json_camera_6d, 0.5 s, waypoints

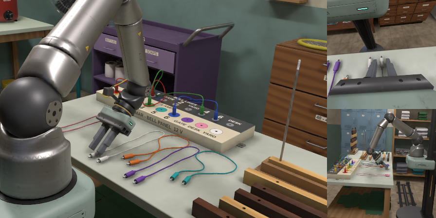R -193 112 1162, -53 80 -27, -74 -28 61, 25. Camera 573, 6 -93 -37
{"arm": {"position": [-0.193, 0.112, 1.162], "rotation": [-0.410, -0.525, -0.745, -0.743, -0.281, 0.607], "gripper": 0.025}}

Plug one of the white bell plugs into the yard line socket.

{"arm": {"position": [-0.194, 0.121, 1.165], "rotation": [-0.410, -0.523, -0.747, -0.744, -0.281, 0.606], "gripper": 0.025}}
